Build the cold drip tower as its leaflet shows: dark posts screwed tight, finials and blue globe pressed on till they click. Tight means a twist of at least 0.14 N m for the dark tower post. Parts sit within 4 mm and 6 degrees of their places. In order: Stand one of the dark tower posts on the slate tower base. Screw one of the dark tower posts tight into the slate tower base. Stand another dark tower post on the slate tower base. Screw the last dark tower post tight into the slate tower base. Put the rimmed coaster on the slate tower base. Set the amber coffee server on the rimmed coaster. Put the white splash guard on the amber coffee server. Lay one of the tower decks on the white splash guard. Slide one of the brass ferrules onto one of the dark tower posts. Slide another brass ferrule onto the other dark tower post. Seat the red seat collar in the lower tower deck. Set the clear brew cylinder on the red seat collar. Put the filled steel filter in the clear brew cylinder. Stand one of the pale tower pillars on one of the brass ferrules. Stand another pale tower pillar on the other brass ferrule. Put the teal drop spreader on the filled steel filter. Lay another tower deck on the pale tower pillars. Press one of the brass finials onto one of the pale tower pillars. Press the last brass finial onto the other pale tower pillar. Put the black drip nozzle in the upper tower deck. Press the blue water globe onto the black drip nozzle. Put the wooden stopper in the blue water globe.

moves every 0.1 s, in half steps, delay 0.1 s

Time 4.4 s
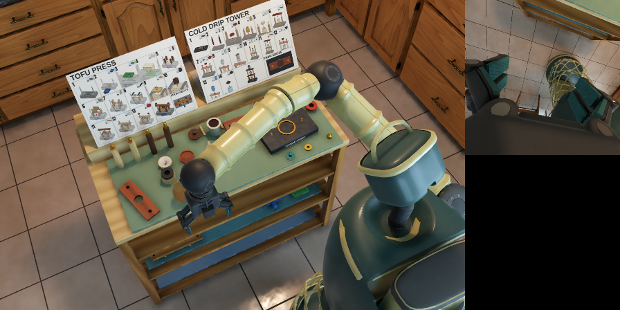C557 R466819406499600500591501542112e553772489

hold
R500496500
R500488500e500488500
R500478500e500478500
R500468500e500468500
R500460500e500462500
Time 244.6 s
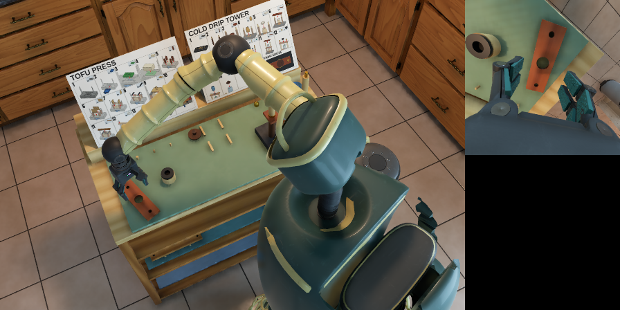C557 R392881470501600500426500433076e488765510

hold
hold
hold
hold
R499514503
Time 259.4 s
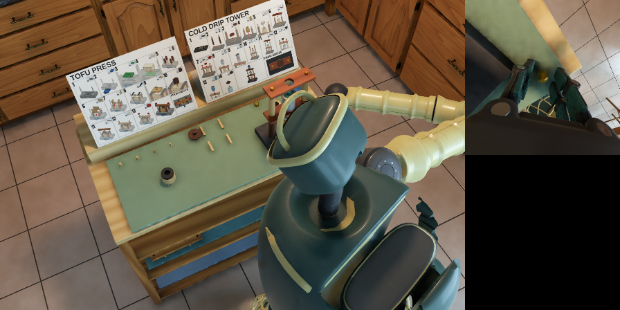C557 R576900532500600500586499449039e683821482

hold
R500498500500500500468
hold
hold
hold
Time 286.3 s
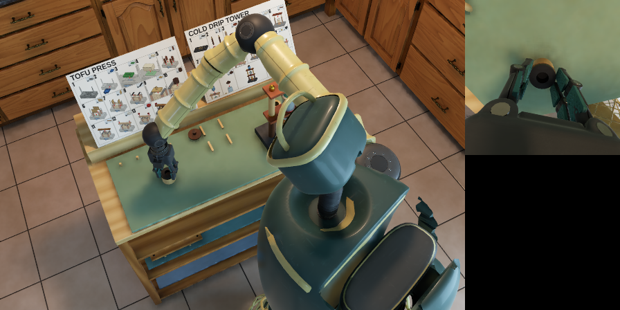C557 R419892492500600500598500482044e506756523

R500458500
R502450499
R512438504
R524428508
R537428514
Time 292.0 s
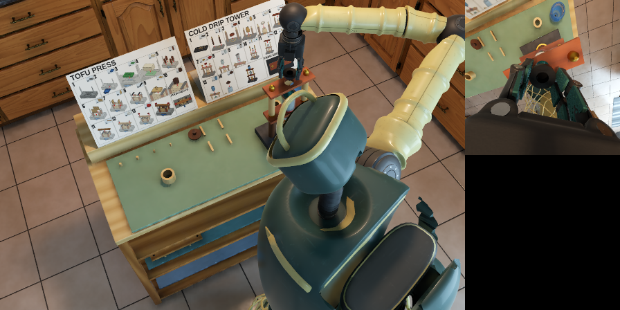C557 R535818541499600500598501479044e653765521

R497520499
R499512498
R499510498
R500514500
R500516500
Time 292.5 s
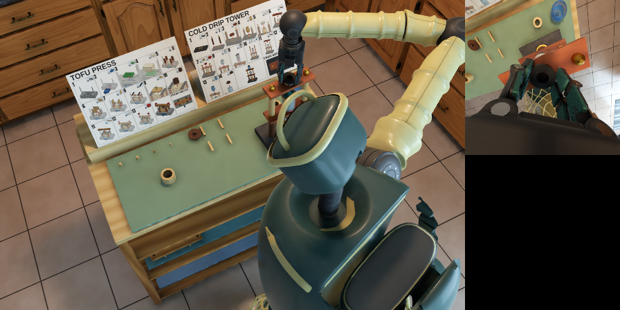C557 R535823541499600501598501479044e654767521

R499516498
R499514498
hold
hold
R497500499
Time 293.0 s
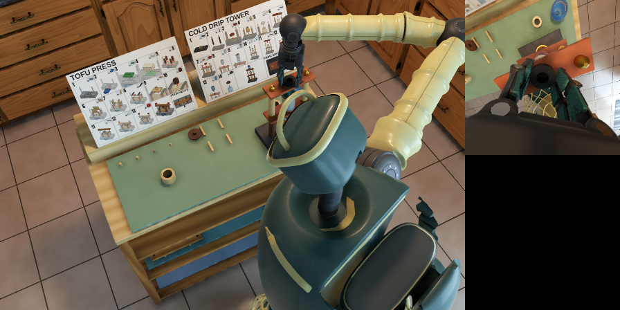C557 R535826541499600501598501479044e654768521

hold
hold
R499500498500500500512
hold
hold
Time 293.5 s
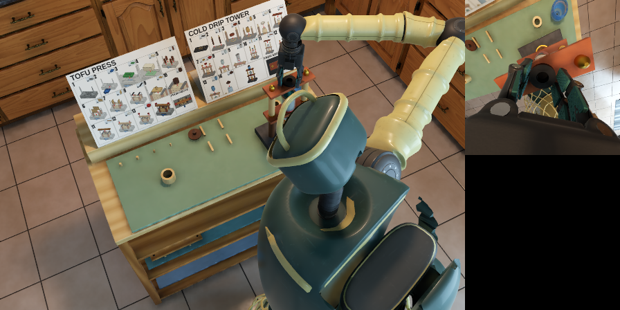C557 R535826541499600501598501480057e654767521

hold
R499496498
R499484498
R500468500
R501450502
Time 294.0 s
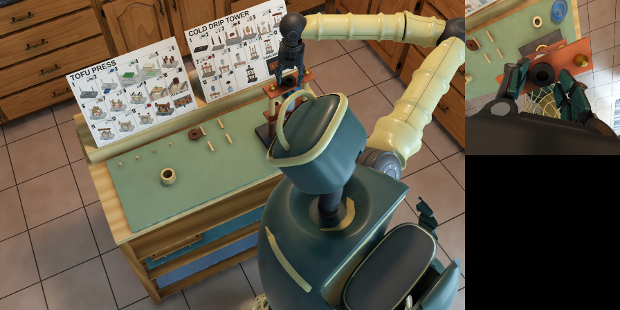C557 R535822541499600501598501480057e654767521

R500438506500500500504
R505442520499498498500
R510454535499496498507
R517470553500496500500
R521484565500496500505
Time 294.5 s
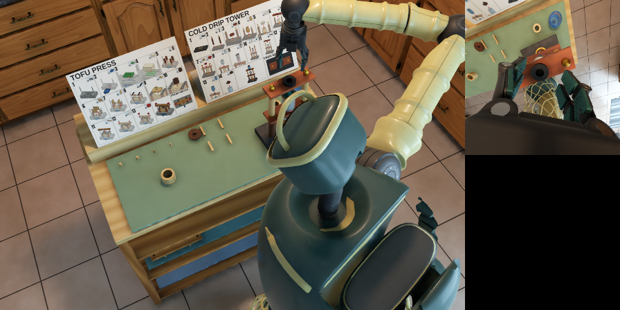C557 R537809549499600501598501482066e654764520

R521494565499494498500
R518502562499494498504
R516516558
R516530556502496499500
R517554553502494499500
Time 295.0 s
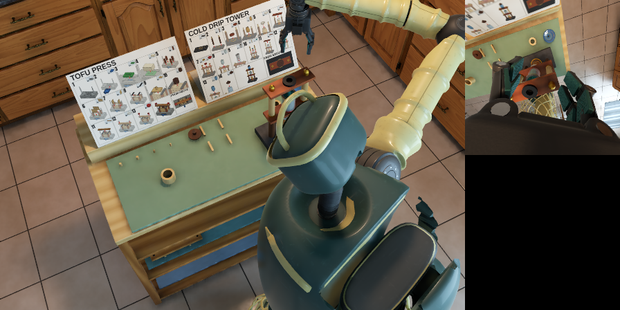C557 R542812566500600499599500486076e653765521

R516574550
R514588544502498499500
R511592536502496499500
R508596529
R506598523500498500500
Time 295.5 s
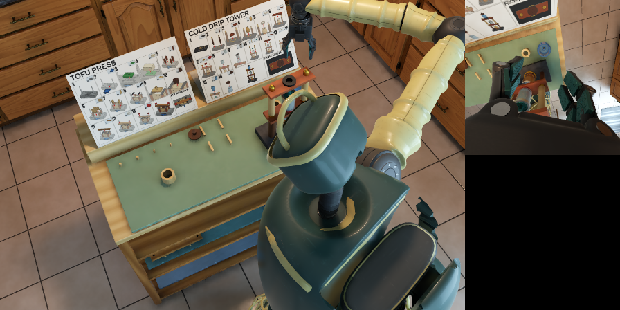C557 R546835578500600499599500490076e652768522

R505600515
R503600509
R501600502503500501500
R499592496
R499576496
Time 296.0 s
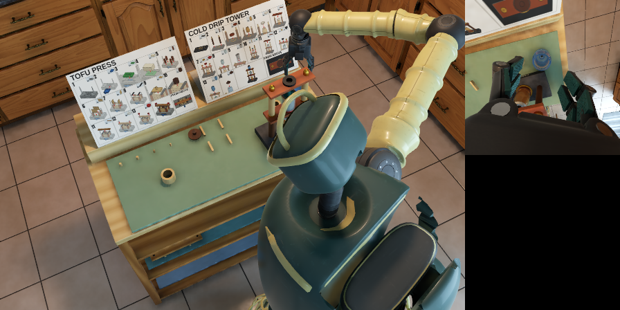C557 R547863581501600499600499491076e647768526

R499556496
R499536496
R499522498
R497512499
hold
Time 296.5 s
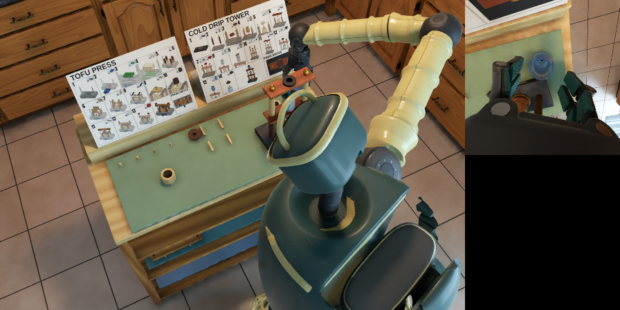C557 R547873581500600500600500491076e644768528

R499500498
hold
R499500498
hold
R499500498
R499510498
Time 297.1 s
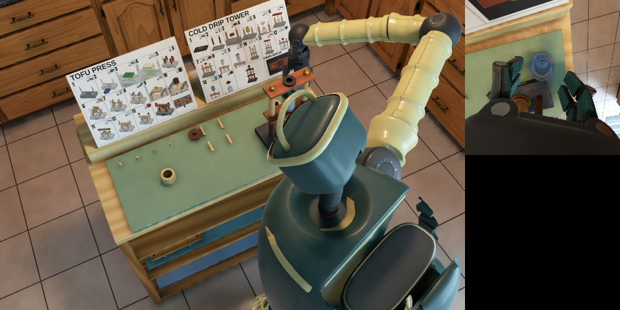C557 R547873581500600500600500491076e644768528

R499524498
R499538498
R497548499
R499544498
R499532498
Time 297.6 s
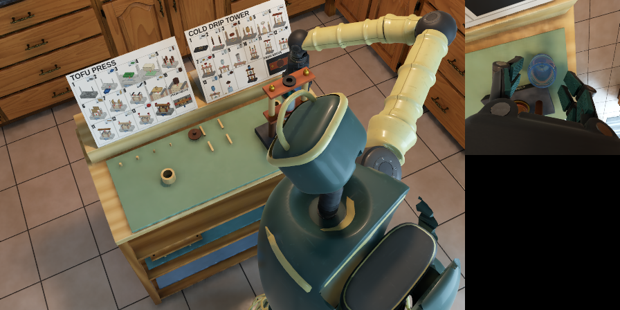C557 R547882581500600500600500491076e640768530

R499522498
R499514498
R498506501
R499502498
R499500498
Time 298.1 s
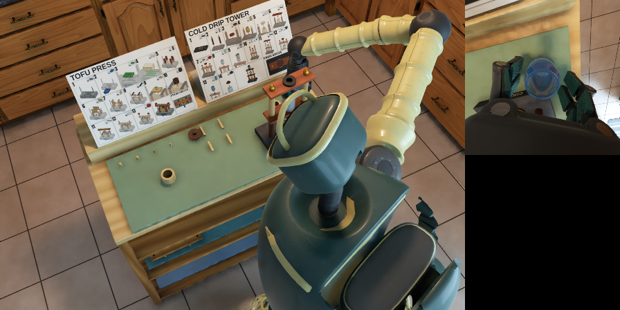C557 R547888581500600500600500491076e637768531

hold
R499498498500500500469
hold
hold
hold
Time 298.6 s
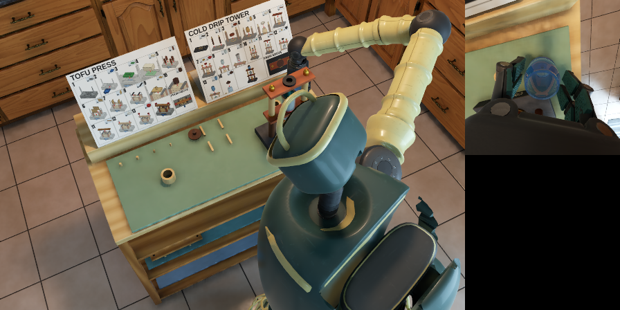C557 R547888581500600500600500491056e637768531

hold
hold
R498486501
R498468501
R499446498
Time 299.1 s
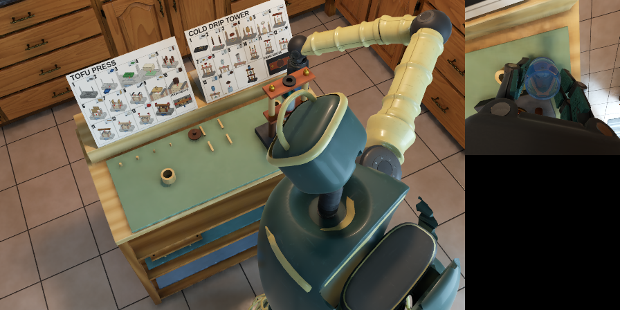C557 R547885581500600500600500491056e639768530

R501428497
R499410498
R497400499e531504480
R497396497
R498396494
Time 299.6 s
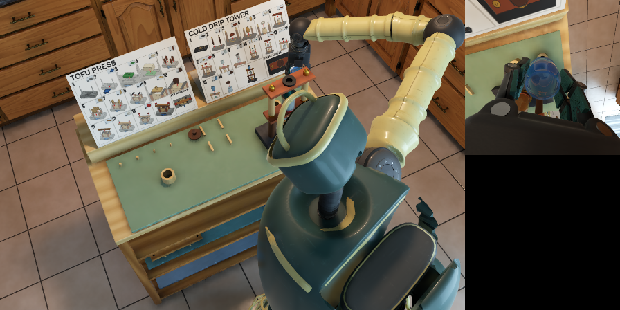C557 R547861581500600500600500490056e648769525

R497396491
R495398485
R493400479
R491402476
R489402470
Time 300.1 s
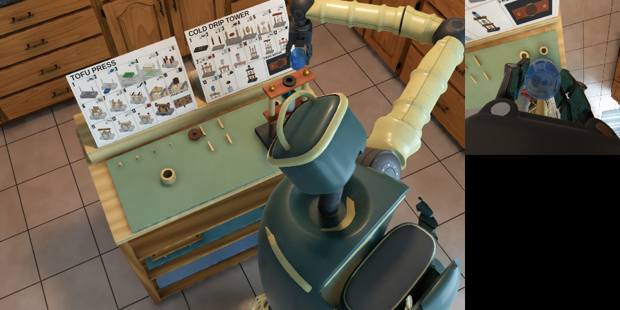C557 R546833577499600500600501490056e653768522

R488404466499502498500
R486410460
R483418453
R480428444499502498500
R480438437
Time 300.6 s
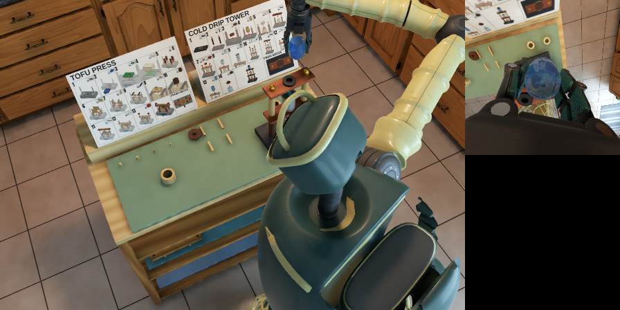C557 R542809565500600501599500489056e653763521

R478446432498502501500
R478450433498502501500
R480466437
R480484444
R484500455500502500500
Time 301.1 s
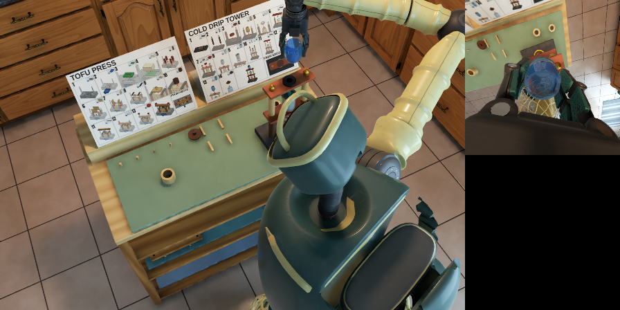C557 R537799548500600500599500487056e652759520

R487510464
R491508476
R494502483
R496500489
R498504494
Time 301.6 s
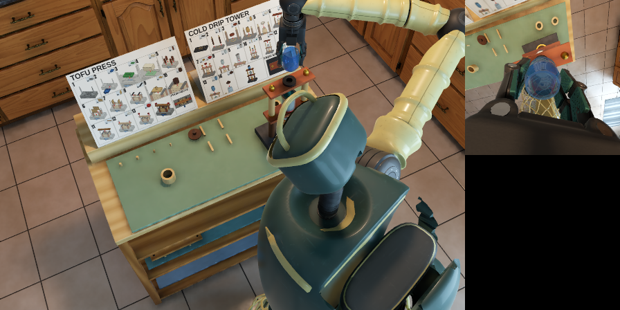C557 R535800542500600500599500486056e652758520

hold
hold
hold
hold
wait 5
R499508496
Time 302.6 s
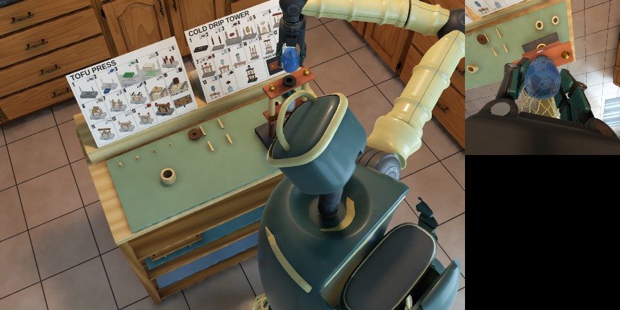C557 R535801542500600500599500487056e652759520

R498518494
R500528494
R500532494
R498528494
R499520496499500503500
